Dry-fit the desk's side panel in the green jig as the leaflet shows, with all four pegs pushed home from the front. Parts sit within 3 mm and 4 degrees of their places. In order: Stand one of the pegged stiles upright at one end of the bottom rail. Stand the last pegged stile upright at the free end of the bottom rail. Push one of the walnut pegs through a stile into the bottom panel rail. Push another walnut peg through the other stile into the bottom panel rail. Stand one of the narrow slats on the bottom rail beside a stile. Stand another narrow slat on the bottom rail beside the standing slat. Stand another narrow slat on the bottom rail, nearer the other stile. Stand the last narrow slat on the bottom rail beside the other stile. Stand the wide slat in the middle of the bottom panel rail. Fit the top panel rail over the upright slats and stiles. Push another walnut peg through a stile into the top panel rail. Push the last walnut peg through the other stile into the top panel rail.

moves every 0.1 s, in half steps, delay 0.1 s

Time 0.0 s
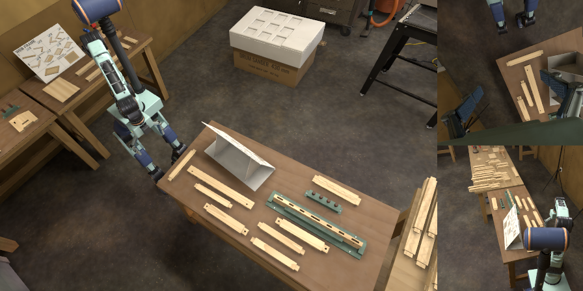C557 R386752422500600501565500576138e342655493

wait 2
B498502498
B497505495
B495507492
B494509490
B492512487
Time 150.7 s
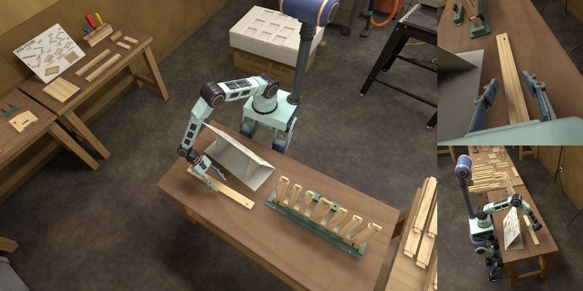C557 R463827398556573461443500418065e468704449

R500500500
hold
hold
R506500497
R511502493
R513508491
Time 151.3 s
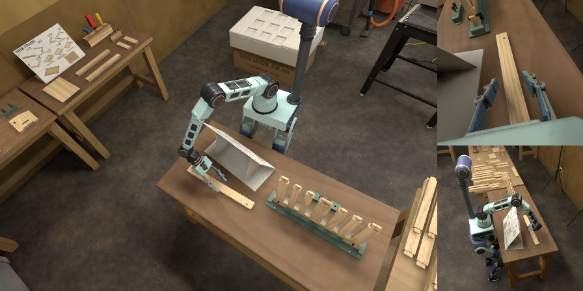C557 R464828397556573461443500418065e469704449

R513514491
R513524491
R513528489
R511522491
R509516495
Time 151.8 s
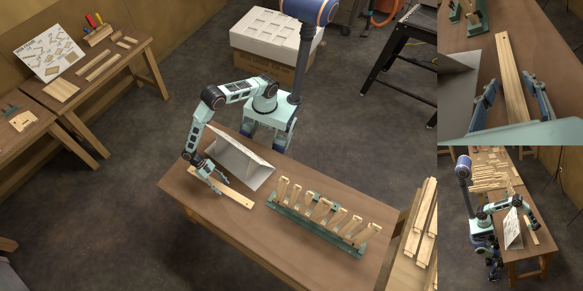C557 R468832395556573461443500418065e469707446

R504508498500500500500
hold
hold
R500500500500500500460
R500500500500500500460
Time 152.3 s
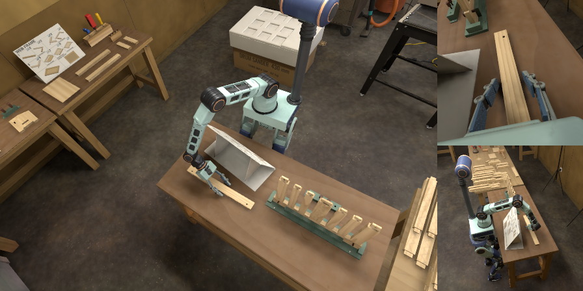C557 R469835394556573461443500418065e468708446

R500500500500500500460
R500500500500500500460
R500500500500500500460
R500500500500500500490
R500500500500500500490
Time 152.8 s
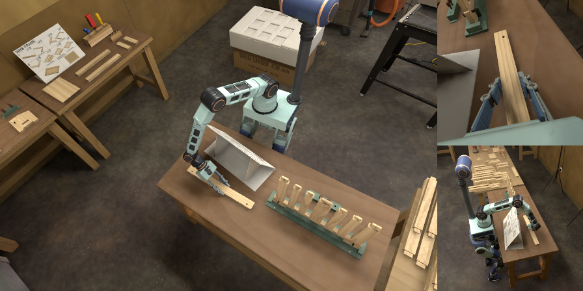C557 R469835394556573461443500418044e468708446

R500500500500500500490
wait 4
R500484500
R500468500
R498448500
R500436498502498500500
R503430488505490507500
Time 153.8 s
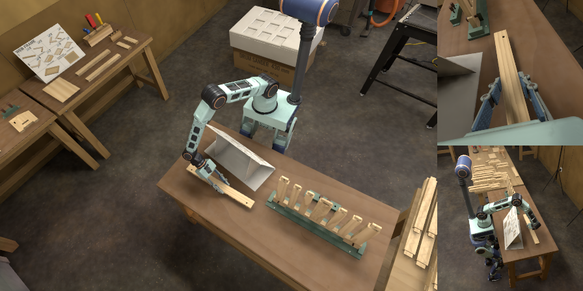C557 R469828394556573461443500418044e470704447

R508436477509484511500
R511444473511482513500
R508458481511484511500
R503476490505490507500
hold
